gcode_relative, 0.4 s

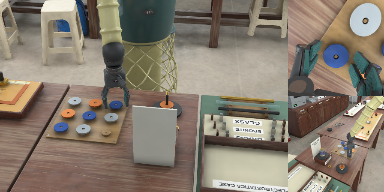R 696 -242 37, 0 0 -100, 0 -100 0, 72. Base. Camera 1991 -374 935, -82 16 -56, 19 98 0

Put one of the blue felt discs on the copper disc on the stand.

G91 G1 X0.4 Y-0.2 Z-0.4 A0.0 B0.1 C0.0 S45.4
